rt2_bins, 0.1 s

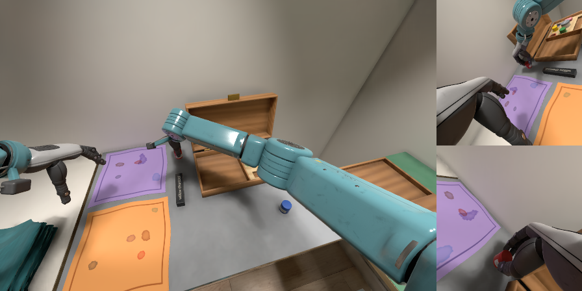R 657 22 61, 0 0 -100, 99 11 1, 22, tips 15 27 125, 21 65 126, 4 65 125. L 502 250 169, 0 0 -100, -91 42 0, 96, tips 15 12 123, 21 -106 124, 4 -106 125. Base. Head -14 43. Camera 174 -20 523, 70 -18 -69, -25 -97 0

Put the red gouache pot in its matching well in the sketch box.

0 118 118 132 128 128 120 234 128 128 128 128 128 128 128 128 128 128 128 128 128 128 128 0 128 128 128 128 128 128 128 128 128 128 128 128 128 128
